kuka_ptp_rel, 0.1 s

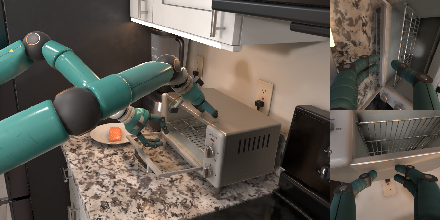R joints 131 37 -101 45 -79 49 129, 799 -77 230, 73 16 -67, -8 99 15, 35, tips 0 -25 144, 12 28 146, -12 26 146. L joints 140 37 -121 89 -115 48 99, 689 31 113, 79 0 -62, 62 0 79, 25, tips 0 21 145, 12 -20 147, -12 -22 147. Torso joints 430. Camera 261 -841 587, 42 83 -36, 90 -44 4

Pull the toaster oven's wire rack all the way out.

R: PTP_REL {A1 0.01, A2 0.06, A3 -0.01, A4 0.08, A5 -0.01, A6 -0.02, A7 0.03}
R: GRIP(37.8)
L: PTP_REL {A1 -2.15, A2 -1.69, A3 0.69, A4 -6.00, A5 2.28, A6 -1.40, A7 -4.56}
L: GRIP(25.1)
